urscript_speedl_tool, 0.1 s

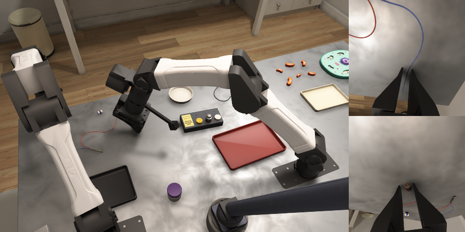R -106 706 538, -34 94 10, -26 0 -96, 25. L -378 708 542, 0 100 -1, -95 0 -31, 17. Camera 719, 1 77 64, 100 -1 0

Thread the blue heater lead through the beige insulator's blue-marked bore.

speedl(in_tool([-0.004, 0.001, 0.003, 0.00, 0.03, 0.00]), a=5) # right
rq_move(180) # right
speedl(in_tool([0.000, 0.000, 0.000, 0.00, 0.00, 0.00]), a=5) # left
rq_move(197) # left
